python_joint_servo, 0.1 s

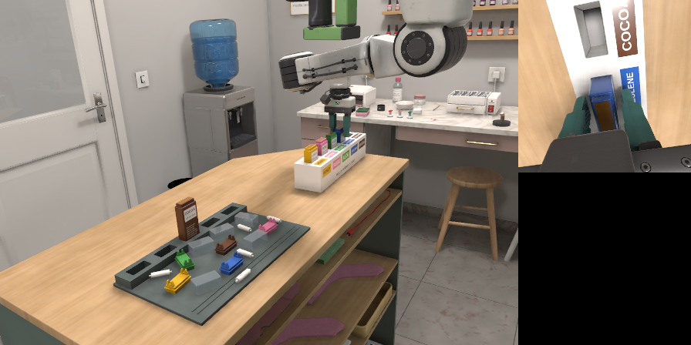R joints -8 79 91 71 -80 -86 8, 818 -294 118, 0 0 -100, -95 -33 0, 38. Torso joints 526. Base. Camera -157 830 531, 74 -58 -35, -63 -77 -6
arm.servo_j([-0.133, 1.373, 1.580, 1.231, -1.388, -1.499, 0.134])
arm.gripper.move(0.038)
torso.move(0.526)
base.move(0.000, 0.000, 0.000)

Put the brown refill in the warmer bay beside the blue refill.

arm.servo_j([-0.168, 1.404, 1.553, 1.285, -1.407, -1.542, 0.122])
